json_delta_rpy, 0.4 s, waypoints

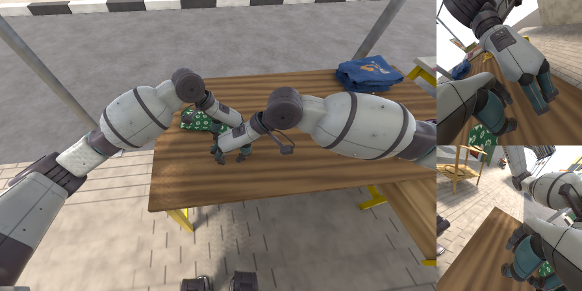R 491 -44 888, 2 0 -100, -2 100 0, 35, tips 21 30 153, 30 86 154, 6 86 154. L 578 -31 885, -3 0 -100, -1 100 0, 35, tips 21 -30 153, 30 -86 155, 6 -86 155. Base. Head 0 56. Camera 198 0 1406, 56 0 -83, 0 -100 0

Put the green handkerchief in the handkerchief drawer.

{"right": {"position": {"x": -0.2, "y": -0.5, "z": 0.2}, "thumb": {"thumb_x": 0.2, "thumb_y": -0.8, "thumb_z": 0.0}, "middle": {"middle_x": 0.0, "middle_y": 0.1, "middle_z": 0.0}}, "left": {"position": {"x": -0.3, "y": -0.4, "z": 0.2}, "thumb": {"thumb_x": 0.2, "thumb_y": 0.1, "thumb_z": 0.0}, "index": {"index_x": 0.0, "index_y": -0.1, "index_z": 0.0}, "middle": {"middle_x": 0.0, "middle_y": -0.1, "middle_z": 0.0}}, "base": {"forward": 1.9, "left": 7.2, "turn_left": 0.0}, "head": {"pan": 0.0, "tilt": -0.1}}
